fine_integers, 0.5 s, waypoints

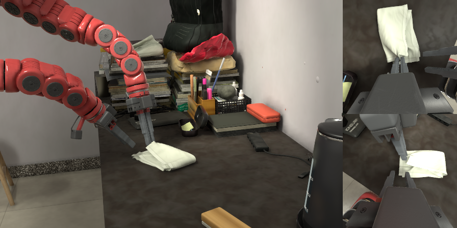R 484 -92 51, 57 30 -76, 46 -89 0, 29. L 554 -68 37, 13 -30 -94, -92 -39 0, 3. Camera 415 -1273 474, 16 95 -28, 98 -18 -5
48368,-9207,5064,-27280,-6576,-9976,2906,55402,-6762,3653,24392,-16206,4120,314

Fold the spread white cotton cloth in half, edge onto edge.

45072,-11075,7584,-27729,-6388,-9273,7521,53180,-7176,3938,25507,-16768,1959,183
